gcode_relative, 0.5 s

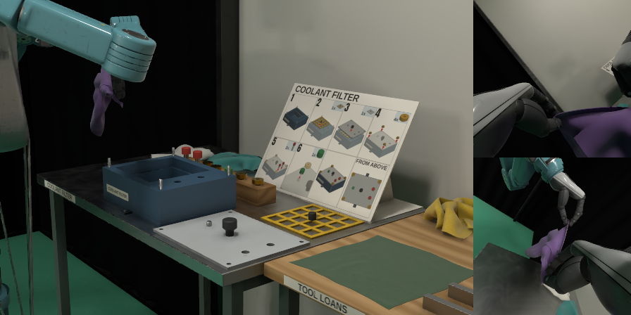R 397 -79 248, 7 16 -98, 42 89 17, 0, tips 16 42 123, 21 55 125, 5 53 124. L 432 86 327, 60 -14 -78, -78 8 -62, 0, tips 16 -41 123, 21 -55 125, 4 -57 124. Base. Camera -447 -1663 511, 60 76 -24, 79 -62 0

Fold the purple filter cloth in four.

T1 G91 G1 X0.0 Y0.0 Z0.0 A0.0 B0.0 C0.0 S0.3
